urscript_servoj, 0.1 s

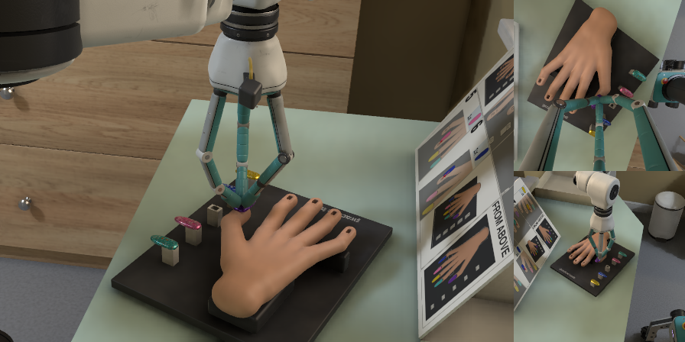R joints 101 36 -100 96 -88 82 89, 541 -88 72, 0 0 -100, -87 50 0, 0, tips 0 -5 200, 5 4 200, -7 4 199. Torso joints 259. Camera 513 -759 509, 6 86 -51, 100 -4 4
servoj([1.7654, 0.6319, -1.7521, 1.6680, -1.5277, 1.4317, 1.5491])
rq_move(255)
set_thumb([0.000, -0.005, 0.200])
set_index([0.005, 0.004, 0.200])
set_middle([-0.007, 0.004, 0.199])
set_torso([0.259])

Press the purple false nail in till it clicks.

servoj([1.7531, 0.6301, -1.7570, 1.6621, -1.5367, 1.4212, 1.5457])
set_thumb([0.000, -0.002, 0.199])
set_index([0.002, 0.001, 0.199])
set_middle([-0.003, 0.001, 0.199])
